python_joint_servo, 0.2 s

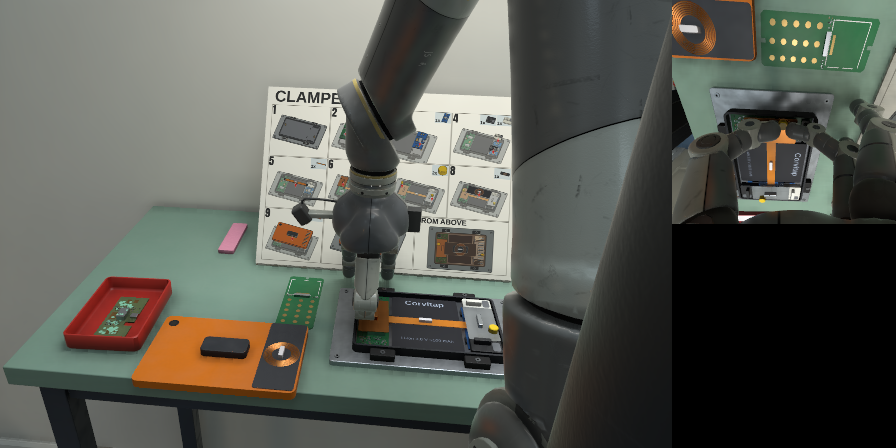R joints 11 15 3 122 -14 51 7, 489 -59 30, 0 0 -100, 89 -45 0, 5, tips 0 -16 158, 30 94 176, 0 12 160, -30 95 176. Torso joints 667. Base. Camera -76 219 476, 82 -33 -46, -37 -93 2
arm.servo_j([0.187, 0.257, 0.056, 2.133, -0.251, 0.882, 0.115])
arm.gripper.move(0.005)
arm.move_thumb(0.000, -0.016, 0.158)
arm.move_index(0.030, 0.094, 0.176)
arm.move_middle(0.000, 0.012, 0.160)
arm.move_ring(-0.030, 0.095, 0.176)
torso.move(0.667)
base.move(0.000, 0.000, 0.000)

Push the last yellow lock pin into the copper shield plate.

arm.servo_j([0.187, 0.257, 0.056, 2.134, -0.251, 0.881, 0.116])
arm.gripper.move(0.010)
arm.move_thumb(0.000, -0.019, 0.158)
arm.move_index(0.030, 0.095, 0.176)
arm.move_middle(0.000, 0.015, 0.160)
